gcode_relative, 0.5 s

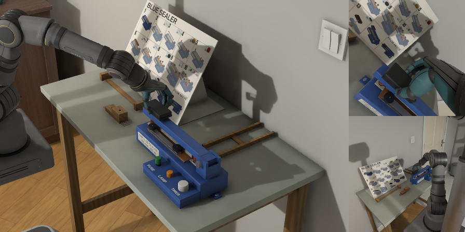R 449 -281 129, 6 -1 -100, 100 2 6, 38, tips 12 14 105, 17 64 105, 4 65 105. Base. Camera -274 -1526 1018, 45 71 -54, 85 -53 0

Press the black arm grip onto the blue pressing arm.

G91 G1 X0.0 Y0.4 Z-3.4 A0.0 B0.0 C0.0 S23.4
